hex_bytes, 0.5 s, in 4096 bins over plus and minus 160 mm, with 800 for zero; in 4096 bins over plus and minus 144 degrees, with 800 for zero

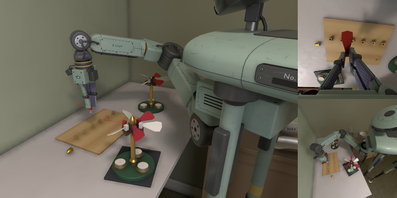R -233 364 818, 5 100 -1, 38 -1 93, 10. Base. Camera 1362, 0 39 92, 100 -1 0

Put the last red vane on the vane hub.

5CADFD67F7F980477DF3A800800800
